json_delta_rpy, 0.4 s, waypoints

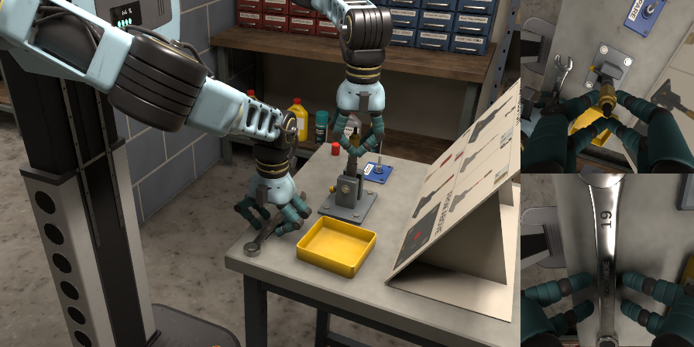R 366 12 -5, 0 0 -100, 100 -3 0, 29, tips 19 -22 109, 19 23 109, -19 23 109, -19 -23 109. L 483 132 145, 0 0 -100, 92 39 -1, 13, tips 19 15 130, 19 -14 131, -19 -6 127, -19 5 127. Base. Camera 682 -688 575, -38 77 -51, 90 43 -1

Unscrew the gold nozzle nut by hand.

{"right": {"position": {"x": -0.2, "y": -0.2, "z": 0.0}, "thumb": {"thumb_x": 0.0, "thumb_y": -0.8, "thumb_z": -0.1}, "index": {"index_x": 0.0, "index_y": 0.6, "index_z": -0.3}, "middle": {"middle_x": 0.0, "middle_y": 0.5, "middle_z": -0.6}, "ring": {"ring_x": 0.0, "ring_y": 0.1, "ring_z": 0.1}}, "left": {"position": {"x": 12.0, "y": 15.3, "z": 0.3}, "rotation": {"roll": 0.2, "pitch": 0.1, "yaw": 60.1}, "grip": 0.00, "thumb": {"thumb_x": 0.0, "thumb_y": -15.1, "thumb_z": -7.0}, "index": {"index_x": 0.0, "index_y": 24.0, "index_z": -12.0}, "middle": {"middle_x": 0.0, "middle_y": 13.1, "middle_z": -7.0}, "ring": {"ring_x": 0.0, "ring_y": -12.0, "ring_z": -7.0}}, "base": {"forward": 0.0, "left": -0.1, "turn_left": 0.0}}
